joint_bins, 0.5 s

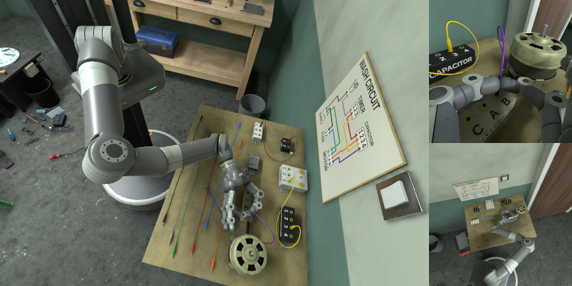R joints 34 95 60 110 37 -115 62, 741 59 60, 92 -32 -21, -32 -95 6, 0, tips 0 -13 159, 30 95 176, 0 7 161, -30 96 176. Torso joints 772. Base. Camera 706 -200 760, -31 45 -84, 71 70 11

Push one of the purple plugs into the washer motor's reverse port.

130 125 132 134 132 125 126 19 128 108 137 128 148 117 128 157 142 128 146 118 129 128 128 128
